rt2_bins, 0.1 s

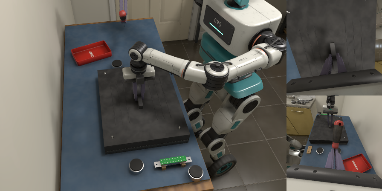R 451 -357 226, 31 67 -67, 91 -41 0, 5. L 549 41 88, 0 1 -100, -96 27 0, 18. Base. Camera 901 808 1020, -30 -61 -74, -90 43 1

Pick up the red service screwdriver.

0 125 137 133 145 121 132 254 128 127 139 128 128 128 238 128 128 128
